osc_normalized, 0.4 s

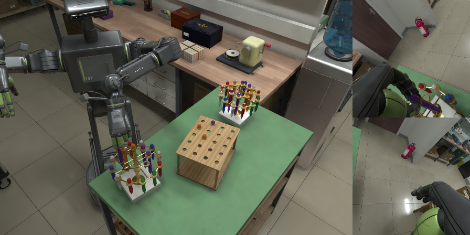R 397 -299 414, -1 1 -100, 100 0 -1, 96, tips 15 -12 123, 21 106 124, 4 106 125, -13 107 122, -28 104 102. L 576 47 291, 1 0 -100, -100 0 -1, 10, tips 14 -34 124, 23 -60 125, 6 -58 125, -10 -42 59, -21 -41 53. Base. Camera 1297 84 1067, -71 18 -68, 25 97 0

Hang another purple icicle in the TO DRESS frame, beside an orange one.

[0.002, 0.001, 0.000, 0.000, 0.000, 0.000, -1.00, 0.000, 0.000, 0.000, 0.000, 0.000, 0.000, 0.000, 0.000, 0.000, 0.000, 0.000, 0.000, 0.000, 0.000, 0.000, -0.030, -0.005, -0.407, 0.000, 0.000, 0.000, 1.00, 0.000, 0.000, 0.000, 0.000, 0.000, 0.000, 0.000, 0.000, 0.000, 0.000, 0.000, 0.000, 0.000, 0.000, 0.000, 0.000, 0.000, 0.000]
